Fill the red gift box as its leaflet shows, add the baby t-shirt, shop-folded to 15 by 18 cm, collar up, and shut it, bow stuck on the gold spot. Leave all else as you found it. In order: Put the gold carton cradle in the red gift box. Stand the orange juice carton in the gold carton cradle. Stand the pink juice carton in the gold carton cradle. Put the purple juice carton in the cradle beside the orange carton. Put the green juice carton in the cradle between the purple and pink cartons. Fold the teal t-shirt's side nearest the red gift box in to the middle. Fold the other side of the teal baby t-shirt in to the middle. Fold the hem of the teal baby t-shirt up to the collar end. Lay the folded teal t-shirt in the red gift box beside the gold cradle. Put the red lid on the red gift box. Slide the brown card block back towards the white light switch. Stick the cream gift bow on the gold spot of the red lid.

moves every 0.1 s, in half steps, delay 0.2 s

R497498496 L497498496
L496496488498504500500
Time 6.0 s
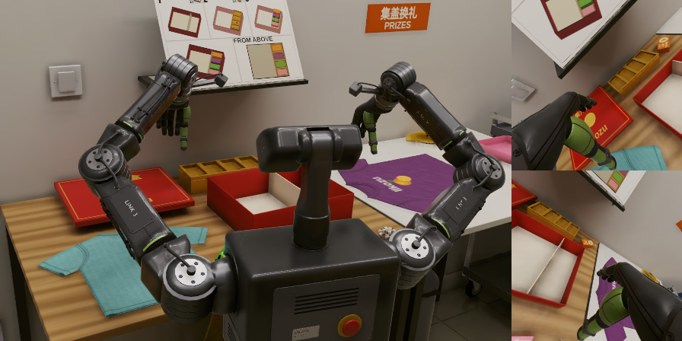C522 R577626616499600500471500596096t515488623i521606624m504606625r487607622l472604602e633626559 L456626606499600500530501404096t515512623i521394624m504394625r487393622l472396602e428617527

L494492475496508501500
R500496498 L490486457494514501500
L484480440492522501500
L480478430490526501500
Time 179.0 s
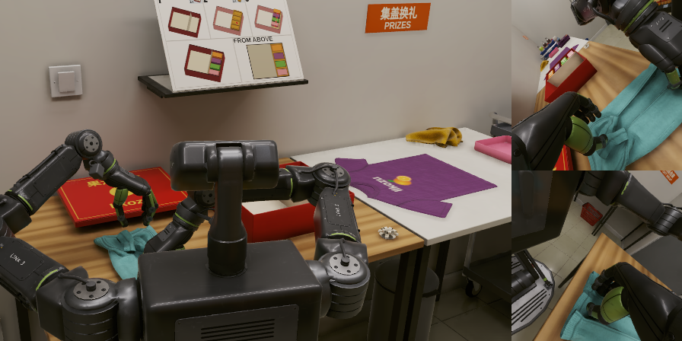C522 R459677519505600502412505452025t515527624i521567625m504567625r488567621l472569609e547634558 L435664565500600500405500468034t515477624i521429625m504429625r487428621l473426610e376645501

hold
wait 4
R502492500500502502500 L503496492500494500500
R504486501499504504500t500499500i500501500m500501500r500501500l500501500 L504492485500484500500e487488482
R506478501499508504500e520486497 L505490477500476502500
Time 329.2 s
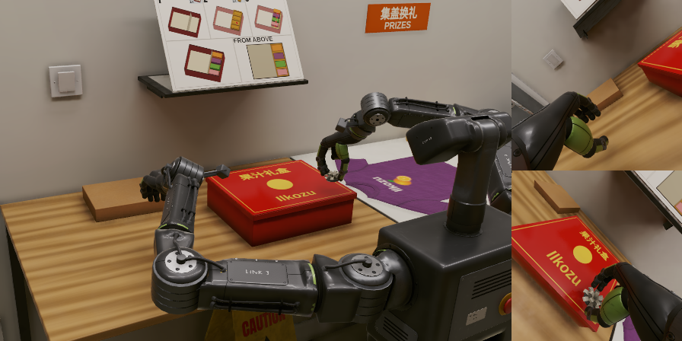C522 R555645610500600499433501574037t515519625i524571625m506571625r490541560l479540554e648609596 L452657573483593533543537418040t515480624i521426625m504425625r488425621l472423609e473638462

R446504522500492502500t500502500i499500500r500500502l500499502
R448506521502492500500
R449508523502494500500r500500502
R447510524500494502500t500502500l500500501
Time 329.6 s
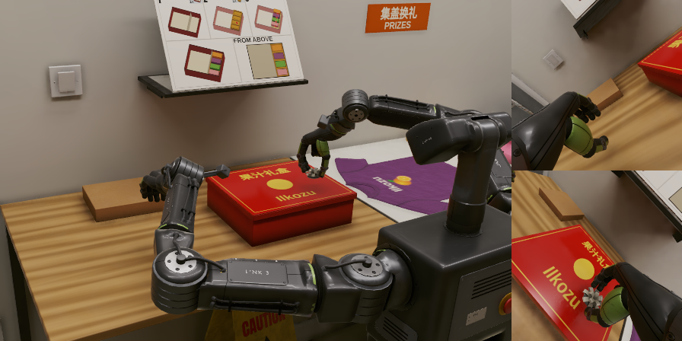C522 R543646615500600499428501570037t515519625i524571625m507571626r490540563l479540557e637611596 L452657573483593533543537418040t515480624i521426625m504425625r488425621l472423609e473638462

R446510522500494502500i501500500m500499500
R450508521500494502500e444512488
R460508518502494502500e452506487
R472504514t500502499e464508489
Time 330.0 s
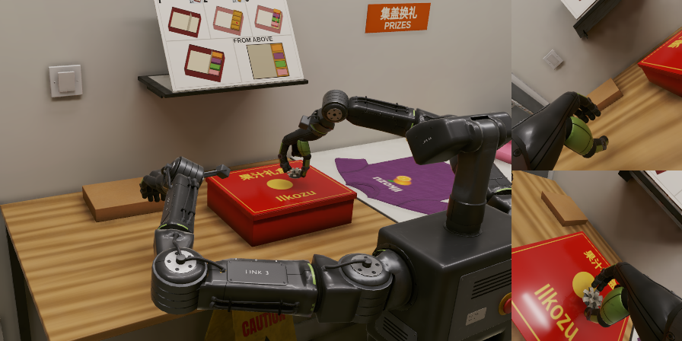C522 R531648620500600499425501566038t515518625i523571625m507571626r490540564l478539558e624614594 L452657573483593533543537418040t515480624i521426625m504425625r488425621l472423609e473638462

R487500506
hold
Rm500498499
Rt500505500i499498500m500497499
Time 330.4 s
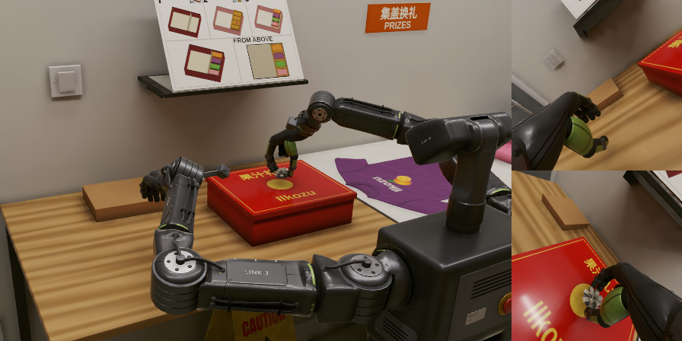C522 R524650623500600500423500564038t515518624i524571625m507572626r490540565l478539558e617616592 L451657573483593533543537418040t515480624i521426625m504425625r488425621l472423609e473638462

Rt500507500r500500498l501500499
Rt500508499r500500497l501501498
R502500500t500505499
R502502498t500504499r500501498l500501498
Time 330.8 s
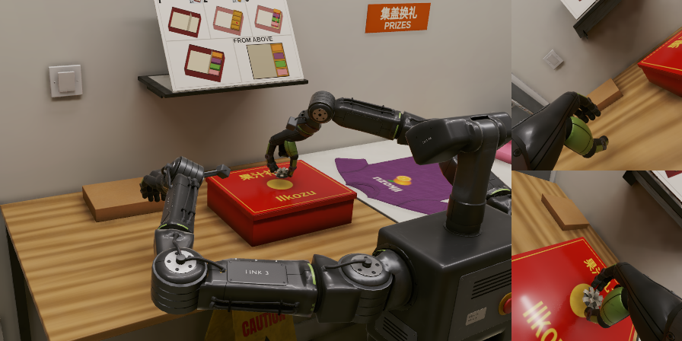C522 R524650623500600500423500564037t515519625i523571626m507572626r490540564l479539558e617616592 L452657573483593533543537418040t515480624i521426625m504425625r488425621l472423609e473638462

R502506498t500503499i500499499l500500499
R502508498t500502500r499500500
R500510498m500498499r500500501l500499501
R500512498t500505500i500498500m500497499
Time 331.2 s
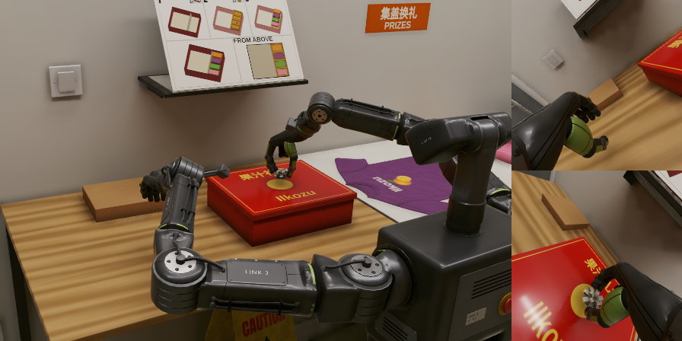C522 R524651623499600500423500564037t515519624i523571625m507572626r490541561l479540556e617616592 L452657573483593533543537418040t515480624i521426625m504425625r488425621l472423609e473638462

R500512498t500507499r500501500l501500500
R502510498r500500498l500501498
R502510498t500505499
R502512500t500504500i500499500
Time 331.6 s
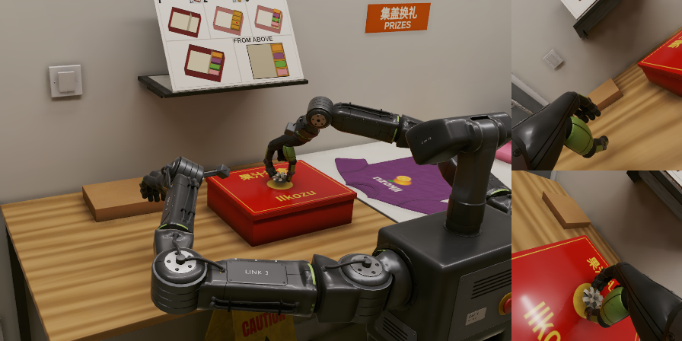C522 R523654623500600500423500564037t515519624i524571625m507571625r490541562l479540556e617618593 L452657573483593533543537418040t515480624i521426625m504425625r488425621l472423609e473638462

R504510499t500503500r499500500l500500501
R504508499t500502500r500500501
Rm500498500r500500502l501499502
R504504499r500500502
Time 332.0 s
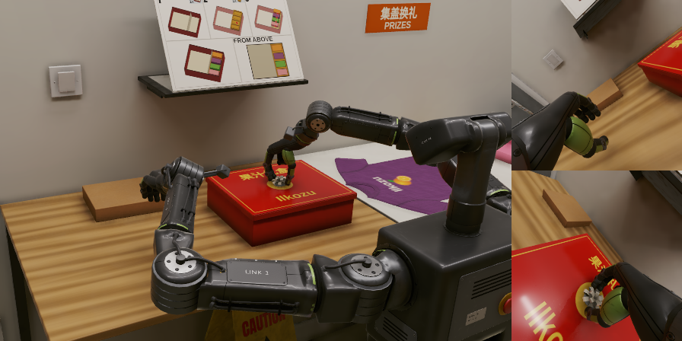C522 R523656623499600500423499564037t515519625i524571625m507572625r490541560l478540555e617619593 L452657573483593533543537418040t515480624i521426625m504425625r488425621l472423609e473638462

Rt500502500r500500502l501499502
Ri500499500r500500502
Rt500501500l500500501
Ri500499500m500499500
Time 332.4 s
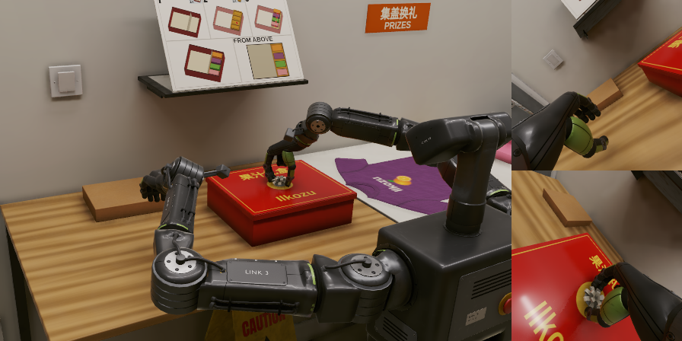C522 R523657623499600500423500564038t515519625i524571625m507572626r490541563l479539557e617619594 L452657573483593533543537418040t515480624i521426625m504425625r488425621l472423609e473638462

Rt500501500i500499500m500499500r500500499l500500499
Rt500498500i500502500m500502500
Rt500496500i500505500m500504500
Rt500489500i500512500m500512500r500500501l500500501
Rt500488500i500515500m500518500r500500502
Rt500491500i500513500m499518499l500500502
Rt500497500i500506500m499513499r500500502
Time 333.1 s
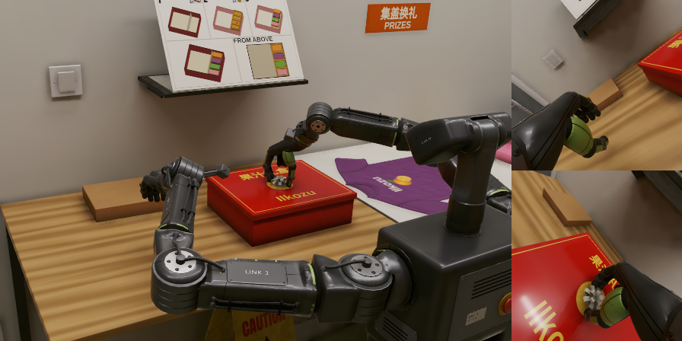C522 R523657623500600500423500564047t515514625i524576626m507576626r490541563l479539557e617619594 L452657573483593533543537418040t515480624i521426625m504425625r488425621l472423609e473638462

Ri500501500m499507499
R502498498m500498500
Rm501494501
Ri500499500m501493501l500500501
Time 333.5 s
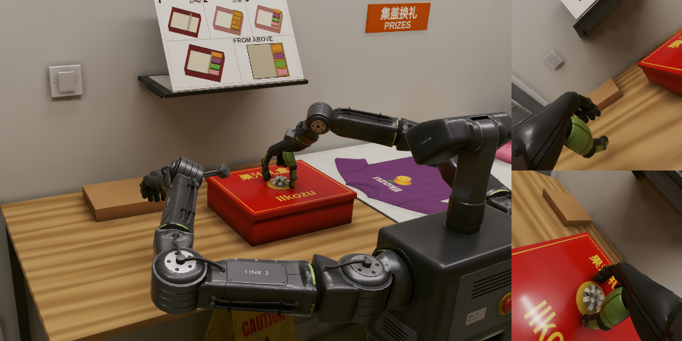C522 R523657623499600500423500564070t515506625i524588626m506595625r490541566l478539559e617619594 L452657573483593533543537418040t515480624i521426625m504425625r488425621l472423609e473638462

hold
Rm500497500
hold
Rm500498500
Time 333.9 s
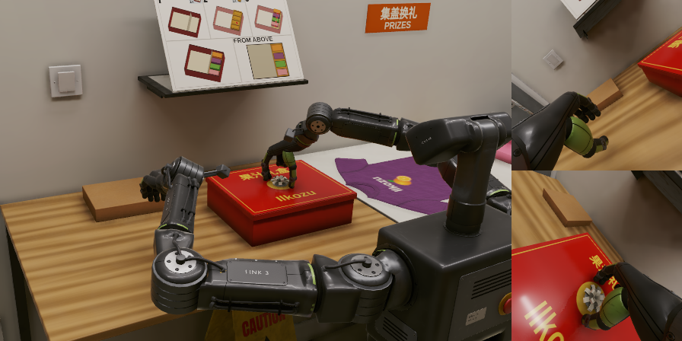C522 R523657623499600500423499564066t515506625i524587626m507588625r490541566l478539560e617619594 L452657573483593533543537418040t515480624i521426625m504425625r488425621l472423609e473638462

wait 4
R504498499
hold
Rm499499500
R504498499
hold
Rt500499500i500501500
R504492499
R504484499t500498500i500502500m500502500
R502474500
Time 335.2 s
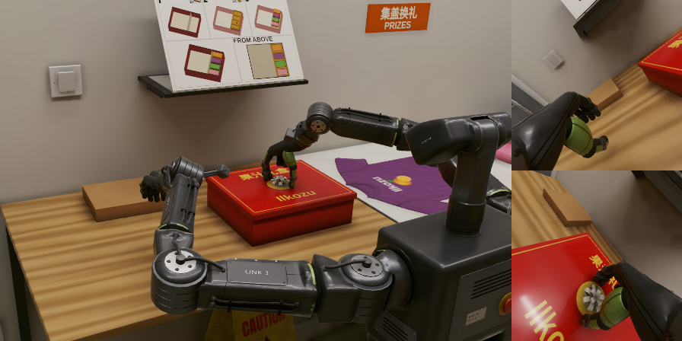C522 R523657623500600500423500564066t515506625i524588626m506587625r490541566l478539560e617619594 L452657573483593533543537418040t515480624i521426625m504425625r488425621l472423609e473638462

R502468498t500498500i500502500m501503500
R502466498
R502464500t500498500i500502500m500503500
R504464499m500502500
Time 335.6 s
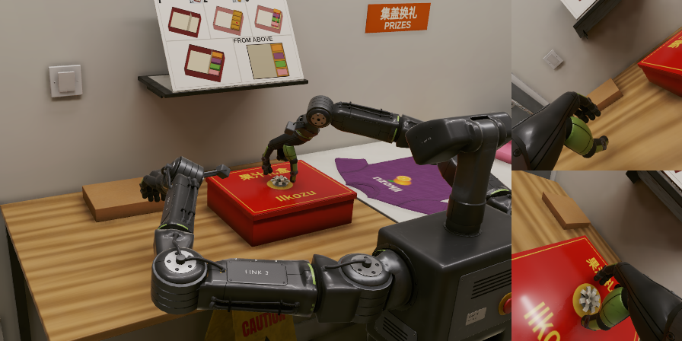C522 R523651623499600500423500564070t515504625i524590626m506589625r490541566l478539560e616617592 L452657573483593533543537418040t515480624i521426625m504425625r488425621l472423609e473638462

R504466499t500498500i500502500m500502500
R504474499
R502480500
R502488498
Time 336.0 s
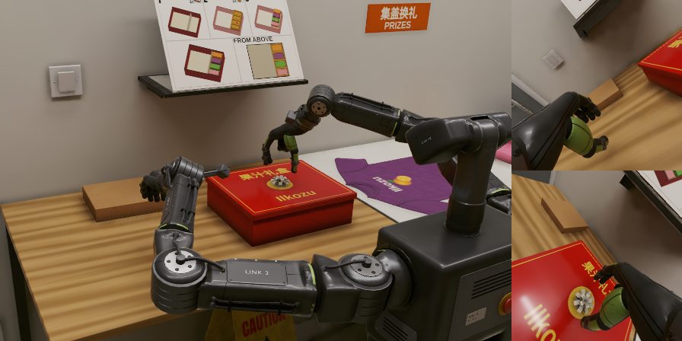C522 R523645623500600500423500564074t515503625i524592626m506591625r490541566l478539560e615615591 L452657573483593533543537418040t515480624i521426625m504425625r488425621l472423609e473638462

hold
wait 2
Rt505502500i500503499m500501500
Rt531520499i501517495m500511501r500499507l501500501
Rt553546487i501532488m499530497r498507532l500500514
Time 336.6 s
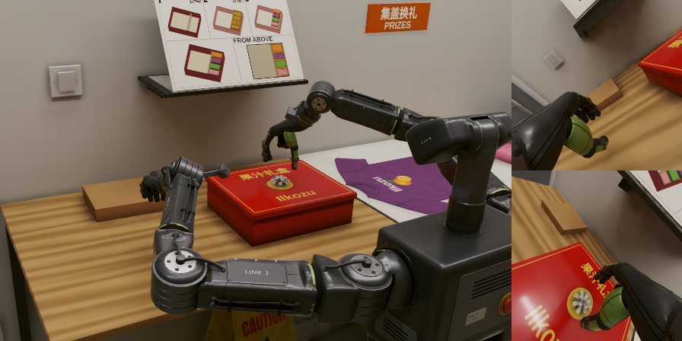C522 R523643623500600500423500564075t515502625i524592626m506592625r490541566l478539560e615614590 L452657573483593533543537418040t515480624i521426625m504425625r488425621l472423609e473638462

Rt551569468i502539481m499544489r494547553l492523540
Rt519578454i501530481m498547478r491592534l481564537
Rt489562460i501517487m499528484r492591503l480581510
Rm499513490r499556482l487560487
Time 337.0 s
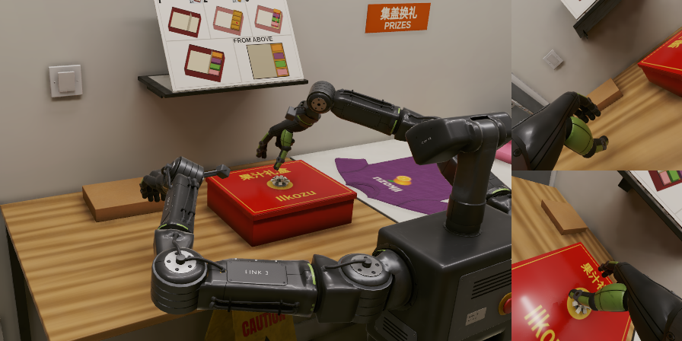C522 R523643623500600500423500564065t567542614i525623615m506621623r488548600l479540578e615614590 L452657573483593533543537418040t515480624i521426625m504425625r488425621l472423609e473638462

Rt491509494i499498501m500501498l496524485
Rt496494506i493477517m499479513r502495503l500504496
Rt494479513i490445526m499431516r502455517l503480513
Rt483466512i493422519m501403484r505413497l512439510
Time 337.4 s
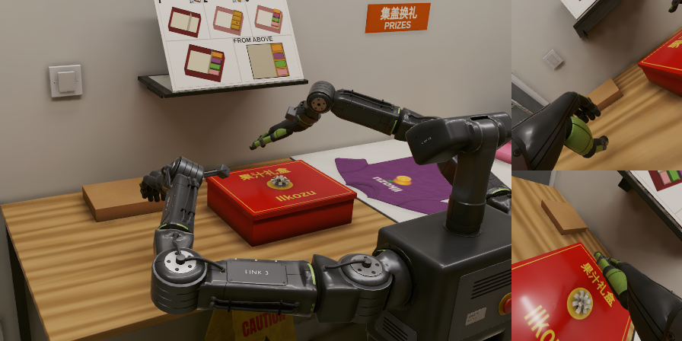C522 R523643623500600500423500564027t559602575i526639603m505649606r482638604l459619589e615614590 L452657573483593533543537418040t515480624i521426625m504425625r488425621l472423609e473638462

Rt471457502i498432506m502421456r507415460l517423482
Rt472462494i500460497m503463454r506449451l514443458
Rt480474495m501492477
Rt491489496i500494498m500499492r500498490
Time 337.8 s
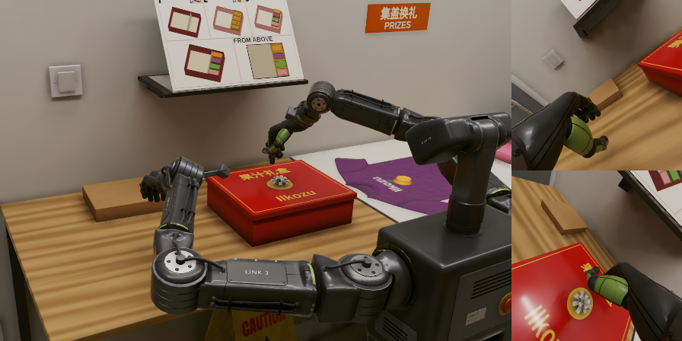C522 R523643623500600500423500564000t543571588i517564628m505552599r488553603l469560599e615614590 L452657573483593533543537418040t515480624i521426625m504425625r488425621l472423609e473638462

Ri500497499r500500494l501500495
R504500499t498499499i500498499r500500495
R504504499t498498499i500498500
R506510499i500499500e502500502
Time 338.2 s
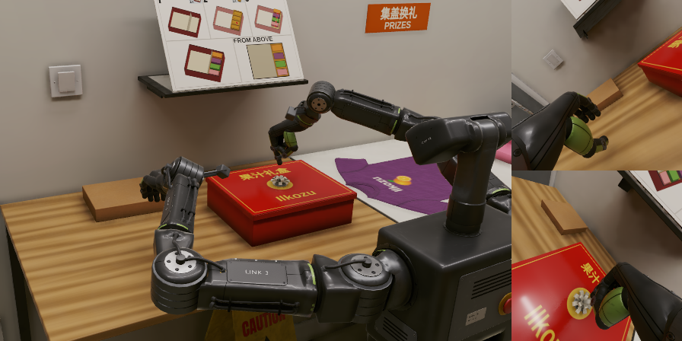C522 R523643623500600500423500564000t524546582i517548625m506544574r490540568l478538560e615614590 L452657573483593533543537418040t515480624i521426625m504425625r488425621l472423609e473638462

R508516499t499499499e505500503
R508516497
R508518497i500501500
R506516499
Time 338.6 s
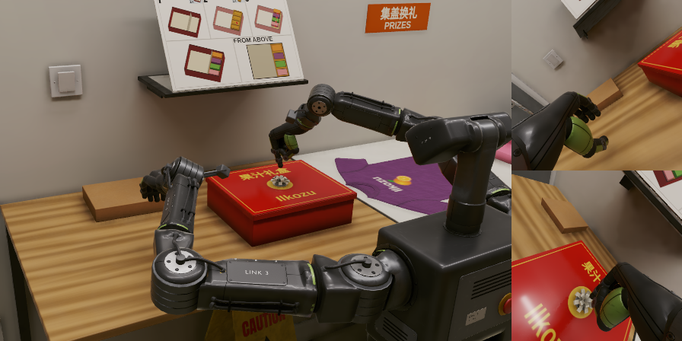C522 R524646623500600500423500564000t522544581i517547624m506544574r490540566l478538560e617614591 L452657573483593533543537418040t515480624i521426625m504425625r488425621l472423609e473638462

R506512499
R504508497i500499500
Ri500500501
R504498499i500499500
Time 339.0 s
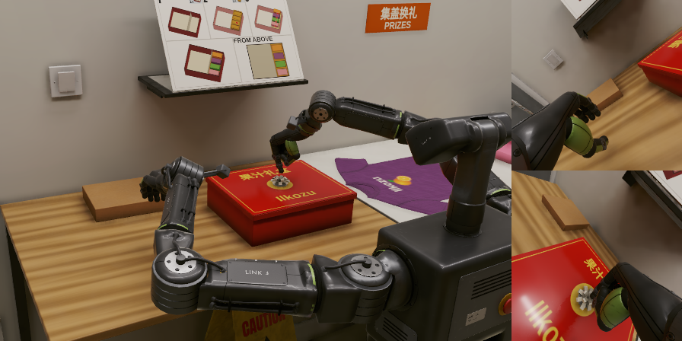C522 R524650623500600500423500564000t521544581i517548624m506544574r490540566l478538560e618616592 L452657573483593533543537418040t515480624i521426625m504425625r488425621l472423609e473638462

hold
hold
Ri500501500
hold
R502500500
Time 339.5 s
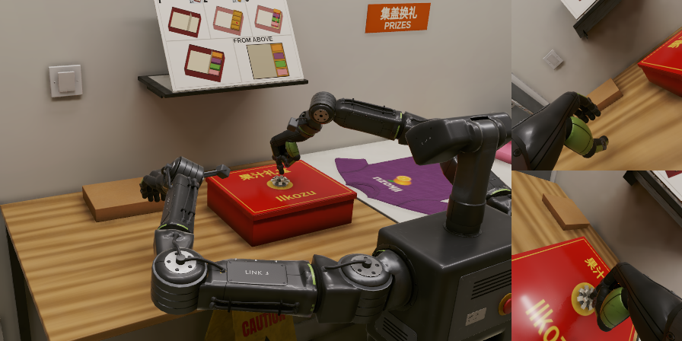C522 R525650623500600500423500564000t521544581i517547624m506544574r490540566l478538560e618616593 L452657573483593533543537418040t515480624i521426625m504425625r488425621l472423609e473638462

R502502500i500502501
R502506500i500502501
R502506500
R502506500
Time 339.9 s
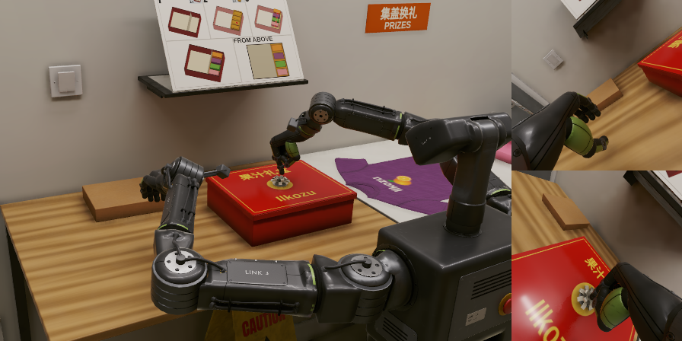C522 R524650623499600500423500564000t521544580i518546624m506544574r490540566l478538560e618616593 L452657573483593533543537418040t515480624i521426625m504425625r488425621l472423609e473638462

R502510500i499502500
R502514500
R502518500i499503501
R504518499i499503501
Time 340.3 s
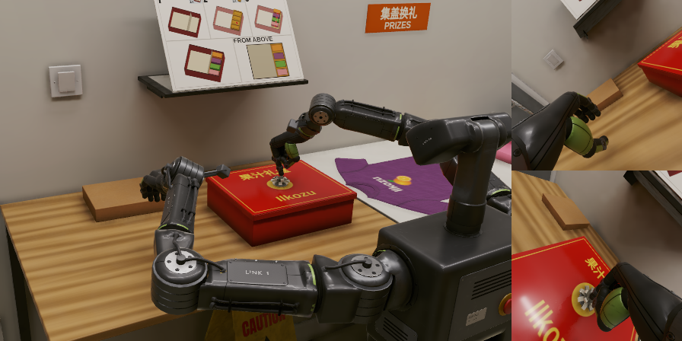C522 R524651623499600500423499564000t521544580i518546624m506544574r490540566l478538560e618616593 L452657573483593533543537418040t515480624i521426625m504425625r488425621l472423609e473638462

R504520499i499506502
hold
Ri499505502
Ri499507502
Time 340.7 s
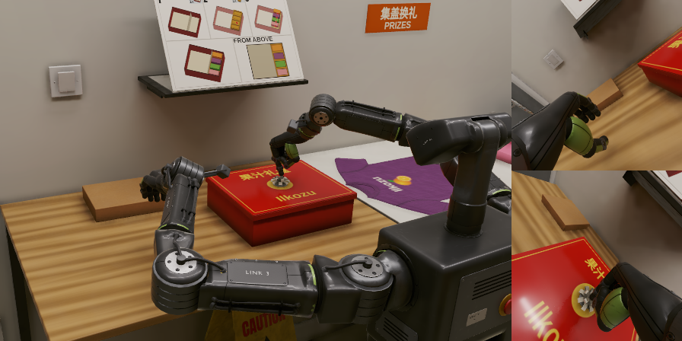C522 R524651623498600500423498564000t521544580i518545623m506544574r490540566l478538560e618617593 L452657573483593533543537418040t515480624i521426625m504425625r488425621l472423609e473638462

Ri499506502
hold
hold
R502516500i498507502
R504510499
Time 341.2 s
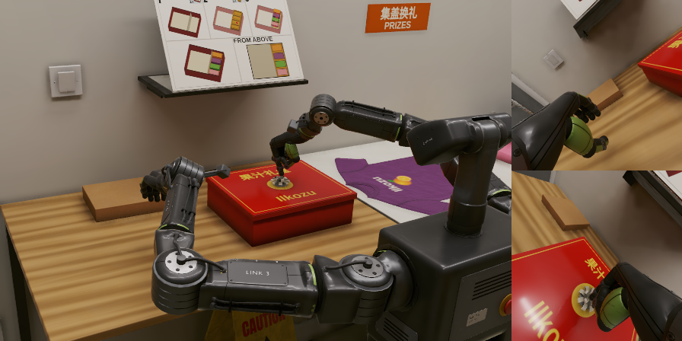C522 R524651623498600500423498564000t521544580i518545623m506544574r490540566l478538560e618617593 L452657573483593533543537418040t515480624i521426625m504425625r488425621l472423609e473638462

R504502499i498508502
R502494502
R500488502i498508502
R496484503i498508502
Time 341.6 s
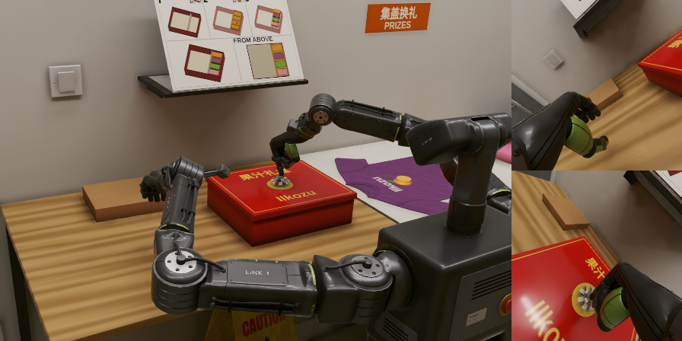C522 R524651623499600500423499564000t521544580i517546624m506544574r490540566l478538560e618617593 L452657573483593533543537418040t515480624i521426625m504425625r488425621l472423609e473638462

R493486505500498500500i500502501
R489492510i500499500
R488496514500500500500
R486496514
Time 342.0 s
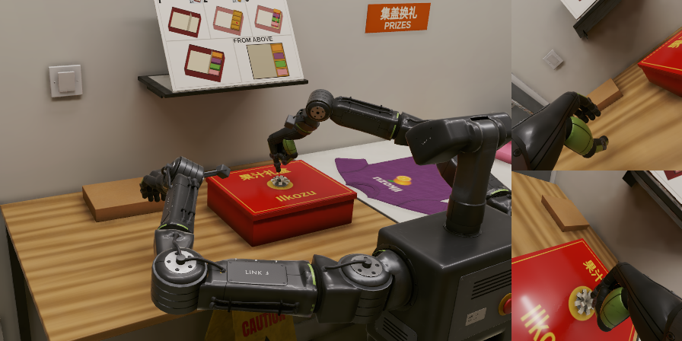C522 R522649625500600500423500564000t521544580i517550625m506544574r490540566l478538560e614617591 L452657573483593533543537418040t515480624i521426625m504425625r488425621l472423609e473638462

R486498512
R487502510
R493508507
R497512505
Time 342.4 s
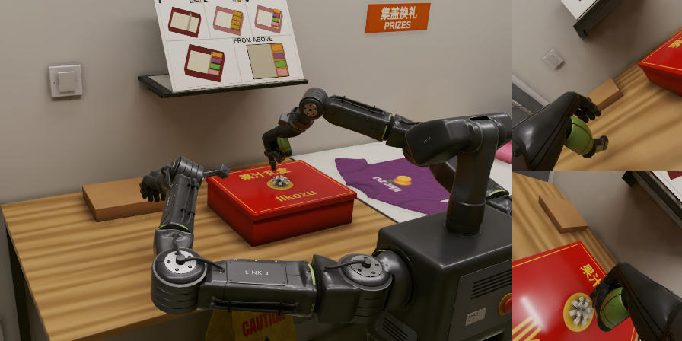C522 R519649627500600499423500564000t521544580i517548624m506544574r490540566l478538560e610618589 L451657573483593533543537418040t515480624i521426625m504425625r488425621l472423609e473638462

R501516504
R502518502
R502516500
R502512498
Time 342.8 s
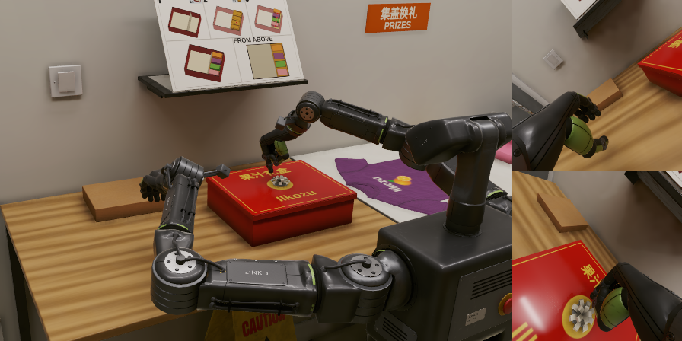C522 R518652628500600500423500564000t521544580i517548624m506544574r490540566l478538560e608620589 L452657573483593533543537418040t515480624i521426625m504425625r488425621l472423609e473638462

hold
hold
hold
hold
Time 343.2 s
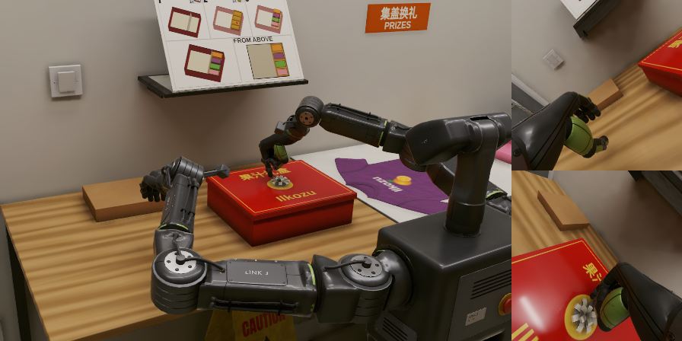C522 R517655628500600500423500564000t521544580i517548624m506544574r490540566l478538560e608621590 L452657573483593533543537418040t515480624i521426625m504425625r488425621l472423609e473638462

hold
R504496499
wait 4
R506498497
R508498497
R507496495e504492499
R507498495
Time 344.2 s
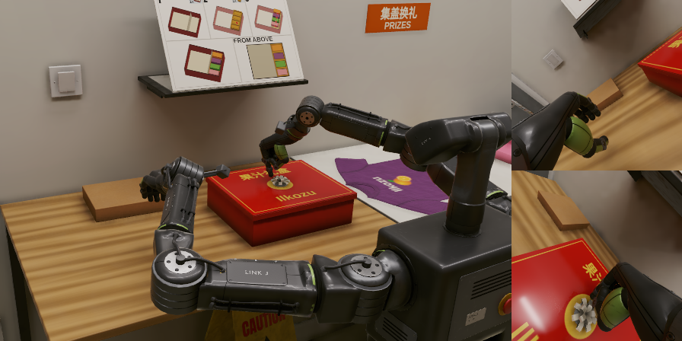C522 R518654628500600500423500564000t521544580i517548624m506544574r490540566l478538560e608621590 L452657573483593533543537418040t515480624i521426625m504425625r488425621l472423609e473638462

R507498493
R507498495
R507498495
R506500497
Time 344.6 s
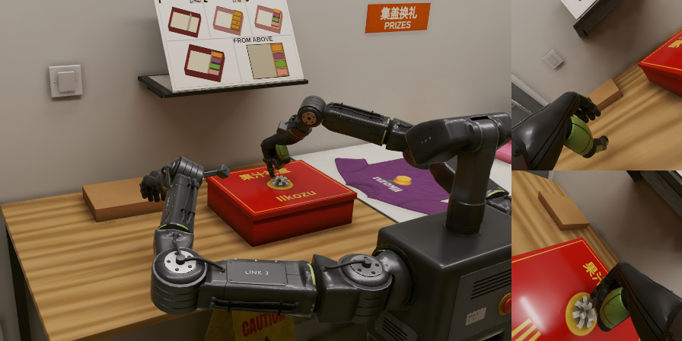C522 R519654627500600500423500564000t521544580i517549625m506544574r490540566l478538560e610620590 L452657573483593533543537418040t515480624i521426625m504425625r488425621l472423609e473638462

Ri500498499
hold
Ri500498499
Ri500498500
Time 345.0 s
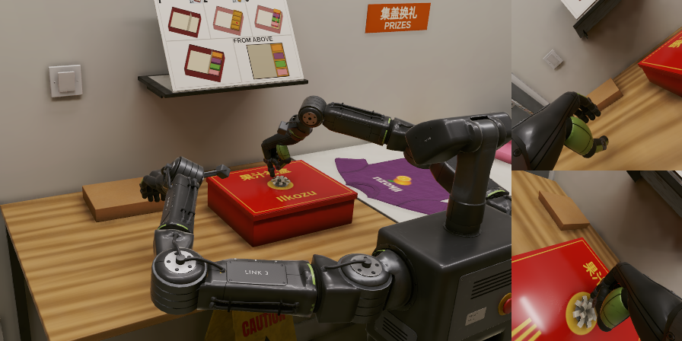C522 R519654627500600500423500564000t521544580i517548625m506544574r490540566l478538560e611619591 L452657573483593533543537418040t515480624i521426625m504425625r488425621l472423609e473638462

R500496500
R498492502 Lt500506500i500494500m500495500r500495500l501494500
R500484502 L504492497
R504472499i500501500 L505484493t500506500m500495500r500495500
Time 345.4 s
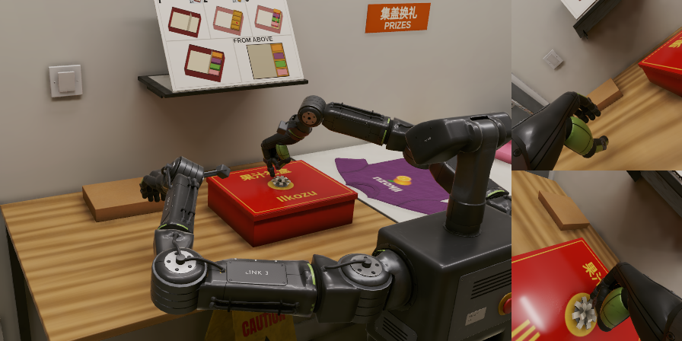C522 R519654628500600500423500564000t521544580i517547624m506544574r490540566l478538560e610619590 L452657573483593533543537418042t515481624i521425625m504424625r488424621l472422609e473638462

R511458494 L508476487t500509500i500491500m500491500r500491500l500492500
R521448489i500500501 L512470482t500505500i500495500m500495500r500495500l500495500
R532446483i500499500 L515466480t501511500i500490500m500490500r500490500l500491498
R541448476i500499500 L517466477t501504500i500497500m500496500r500496500l500497499
